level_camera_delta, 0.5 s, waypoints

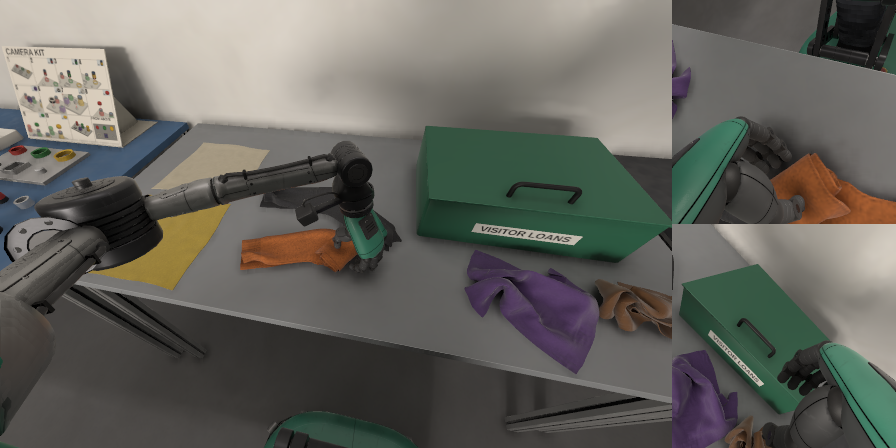R 439 195 200, 0 100 0, -2 0 100, 47, tips 15 16 124, 21 78 125, 4 78 125, -13 78 122, -27 80 109. L 11 452 317, -32 89 31, -65 -45 62, 40, tips 15 -19 124, 21 -74 126, 4 -75 125, -13 -75 121, -28 -77 109. Base. Head 12 40. Camera 478, -2 74 67, 100 3 0

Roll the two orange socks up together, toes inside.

R500500500500500500501t500500500i500500500m500500500r500500500l500500500 L497508502484500484476t501483497i500511498m500506499r500509500l500508500 B500500500
